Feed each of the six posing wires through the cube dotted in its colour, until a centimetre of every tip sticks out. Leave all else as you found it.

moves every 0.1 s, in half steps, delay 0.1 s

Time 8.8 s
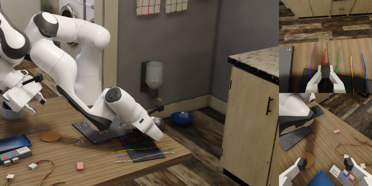C523 R416687647575564485480500402080e315579694 L527726677560573533548500412000e405635703

L500474502
L500488500
hold
hold
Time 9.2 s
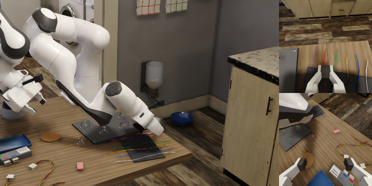C523 R416687647575564485480500402080e315579694 L527721677559573533548500413000e403631705

hold
hold
hold
L496498502500496500500
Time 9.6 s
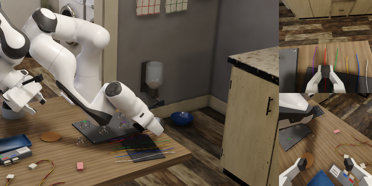C523 R416687647575564485480500402080e315579694 L527721677560573533549500413000e403632705

L492498504500492500500
L484498506500484500500
L478496510500476502500
L472496510498470502500
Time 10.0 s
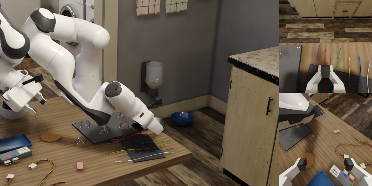C523 R416687647575564485480500402080e315579694 L525721678556573538557500417000e402632706

L468494512498466502500e502480504
L466496514500464502500e506476502
L468496514500462502500e504486502
L466498514500464502500e502494500
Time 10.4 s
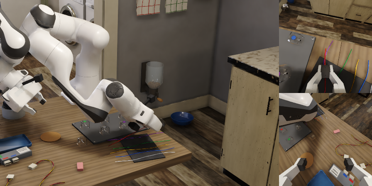C523 R416687647575564485480500402080e315579694 L517720681543575551576500435000e402629707

L466498514498464502500e504492500
L466500512498464502500e506492498
L468500512498462502500e510492496
L468502512498462502500e510492496
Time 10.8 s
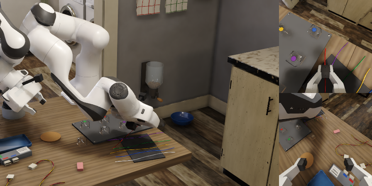C523 R416687647575564485480500402080e315579694 L510719684527576559591499459000e402627707

L466502512498464502500e510490496
L466502512498464502500e510490498
L468500512498464502500e510490496
L468500512498464502500e510488498
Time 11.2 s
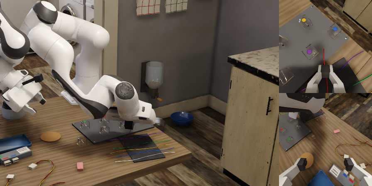C523 R416687647575564485480500402080e315579694 L502720687509577563599499486000e404625706

L466502512498464502500e510488498
L466502512498462502500e510488498
L466502512498462500500
L468500512498464500500
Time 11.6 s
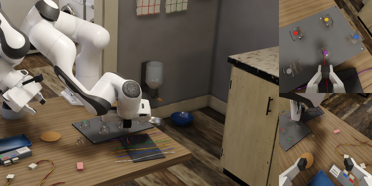C523 R416687647575564485480500402080e315579694 L495720689491578562599500515000e406623706

L466500512498464502500
L468502510498464500500
L468506510498466500500e500494504
L472512510498472500500
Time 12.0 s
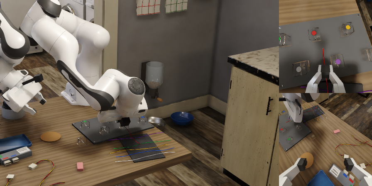C523 R416687647575564485480500402080e315579694 L487720692475579556591499542000e407619707

L478518510498478500500
L482522510498484500500
L486524508500488500500
L492520506500492500500
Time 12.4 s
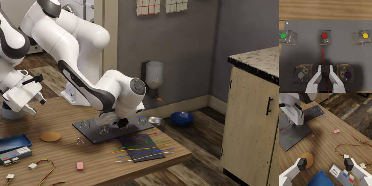C523 R416687647575564485480500402080e315579694 L482725694466580550583500556000e406619708

L496512504
hold
hold
hold
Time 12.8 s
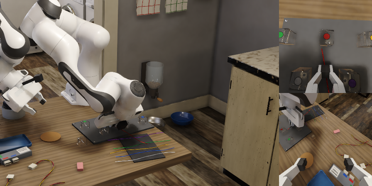C523 R416687647575564485480500402080e315579694 L481727694465580549581500558000e407620707

hold
hold
hold
hold
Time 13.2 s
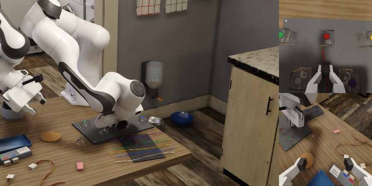C523 R416687647575564485480500402080e315579694 L481727694465580549581500558000e407620707

hold
hold
hold
hold
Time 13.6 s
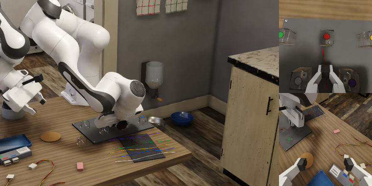C523 R416687647575564485480500402080e315579694 L481727694465580549581500558000e407620707

hold
hold
hold
hold
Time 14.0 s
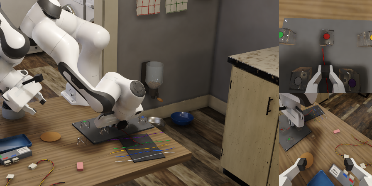C523 R416687647575564485480500402080e315579694 L481727694465580549581500558000e407620707

hold
hold
L500500500500502500500
L500500502498510500500
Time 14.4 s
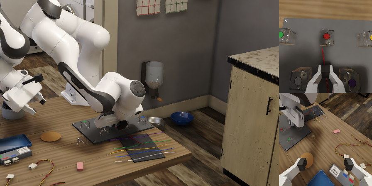C523 R416687647575564485480500402080e315579694 L481727694465580549582500558000e407620707

L500498504498520500500e480504510
L498498506498522498500
L498498508498520498500
L496500510
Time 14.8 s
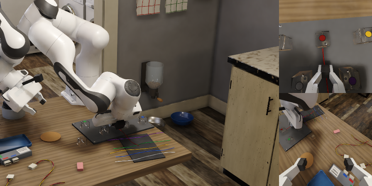C523 R416687647575564485480500402080e315579694 L481727695473581552589500546000e403620709

L494500510
L494500510
L494500508
L494500508
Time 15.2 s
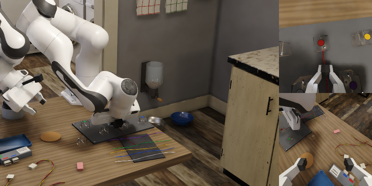C523 R416687647575564485480500402080e315579694 L480727698474581553590500544000e401619711

L494500508
L494500510
L494500510
L494500510
